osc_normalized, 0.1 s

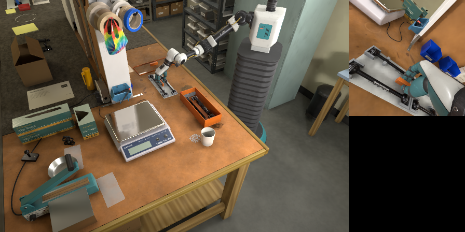R 507 -617 30, 0 0 -100, 78 -63 0, 11, tips 15 34 125, 24 60 125, 6 60 125, -10 40 66, -22 39 60. Base. Camera 1864 63 1120, -67 -28 -69, -39 92 0

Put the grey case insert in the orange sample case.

[0.000, 0.000, 0.000, 0.000, 0.000, 0.000, 1.00, 0.000, 0.000, 0.000, 0.000, 0.000, 0.000, 0.000, 0.007, -0.002, 0.000, 0.000, 0.000, 0.000, 0.000, 0.000, 0.000, 0.000, 0.000]
